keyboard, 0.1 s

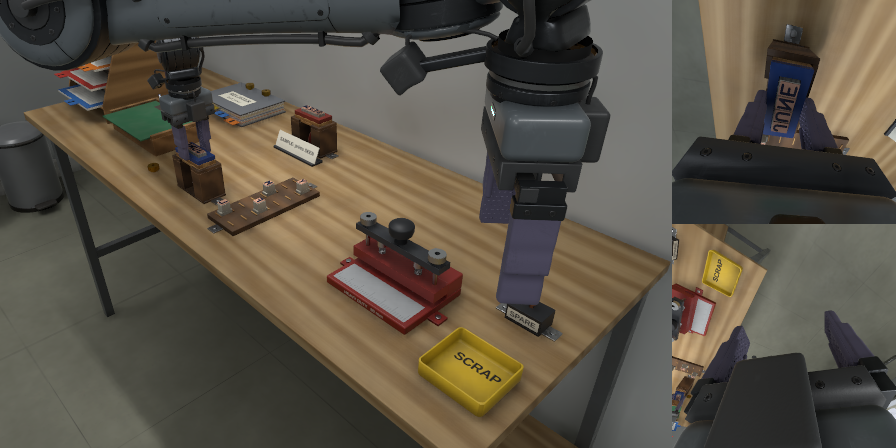R 129 254 362, 0 100 0, -10 0 -100, 94. L -306 518 1098, 0 100 0, 73 0 68, 41. Base. Camera 618, -1 54 84, 100 2 0

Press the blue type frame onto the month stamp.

L> f1 x10
